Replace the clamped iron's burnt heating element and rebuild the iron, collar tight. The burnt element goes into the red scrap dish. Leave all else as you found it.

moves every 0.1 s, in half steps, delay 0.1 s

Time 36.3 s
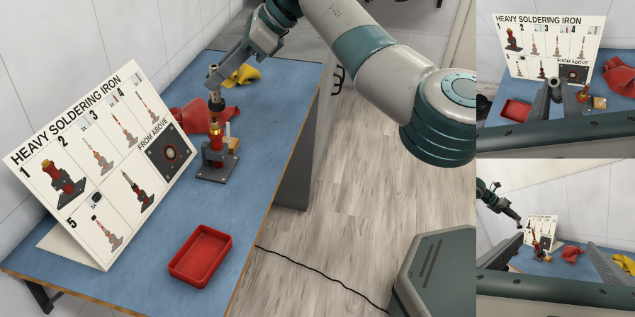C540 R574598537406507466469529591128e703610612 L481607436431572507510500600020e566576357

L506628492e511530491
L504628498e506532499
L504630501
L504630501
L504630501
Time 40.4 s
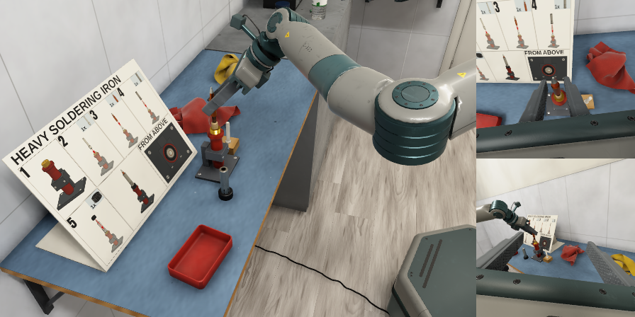C540 R574598537406507466469529591128e703610612 L477633458434574516523500597034e559586372

hold
hold
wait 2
L503478499
L503456499
L504424498
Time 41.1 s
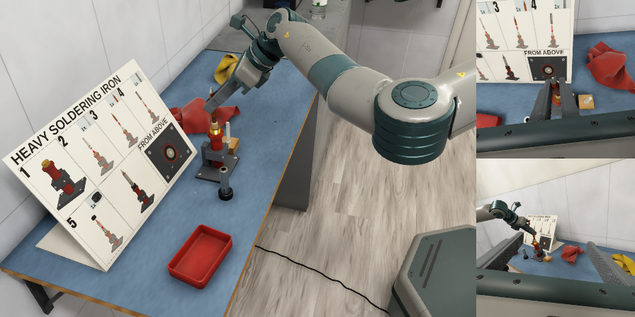C540 R574598537406507466469529591128e703610612 L477632459435574515523500597015e559586372

L509410497
L527422489
L549448480
L577484467500498500500
L596514460500496500500
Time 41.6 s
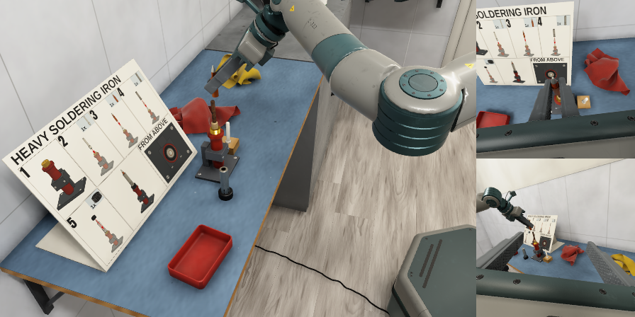C540 R574598537406507466469529591128e703610612 L481618456434574515523500597015e560580367

L593552461
L578582465
L550610478
L525624491
L511632498
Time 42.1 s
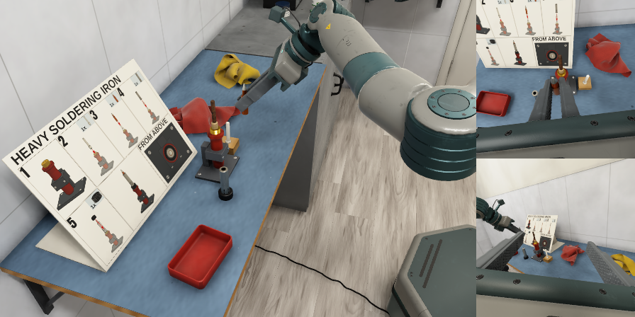C540 R574598537406507466469529591128e703610612 L496629450434574514521500598015e566583359

L504632501
L504632501
L504628501
L504616501
L504596501
